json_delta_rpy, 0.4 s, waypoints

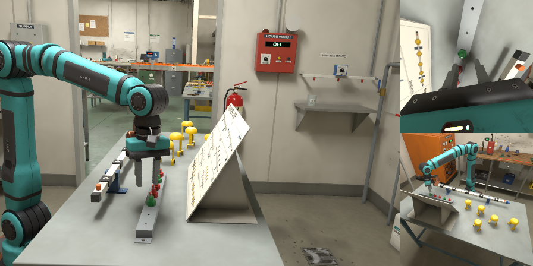R 590 -183 93, 0 -3 -100, -79 -61 2, 36. Camera 864 -1007 446, -16 96 -24, 98 17 4

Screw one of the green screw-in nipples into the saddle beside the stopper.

{"arm": {"position": {"x": 14.5, "y": -4.3, "z": -54.9}, "rotation": {"roll": 1.5, "pitch": -0.1, "yaw": 3.0}}}
